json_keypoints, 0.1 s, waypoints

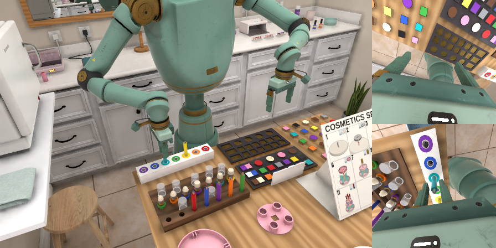R 262 -330 93, 0 0 -100, -99 17 0, 26. L 377 162 171, -1 0 -100, 0 -100 0, 110. Base. Camera 951 -650 713, -71 44 -55, 56 83 -6
{"right": {"points": [261.8, -330.1, 212.8, 284.5, -333.9, 92.8, 238.7, -326.1, 92.9]}, "left": {"points": [377.8, 162.7, 290.7, 376.9, 97.2, 171.0, 376.9, 227.2, 170.5]}, "base": [0.0, 0.0, 0.000]}

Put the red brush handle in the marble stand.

{"right": {"points": [263.4, -330.8, 250.3, 286.4, -334.8, 130.4, 240.6, -326.9, 130.3]}, "left": {"points": [377.3, 161.9, 290.9, 377.3, 96.9, 170.9, 377.3, 226.9, 170.9]}, "base": [-0.3, 0.0, 0.001]}
